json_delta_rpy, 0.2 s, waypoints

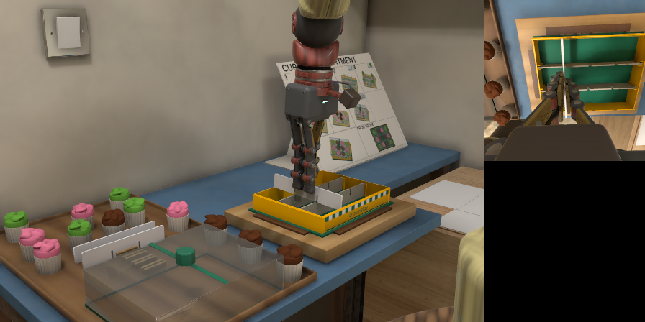R 346 -645 93, 4 -2 -100, -41 -91 0, 2. Camera 125 243 393, 35 -89 -28, -93 -36 0

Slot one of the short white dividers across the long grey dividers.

{"arm": {"position": {"x": -0.4, "y": 0.3, "z": -4.1}, "rotation": {"roll": 0.8, "pitch": 0.9, "yaw": 0.0}, "grip": 0.00}}
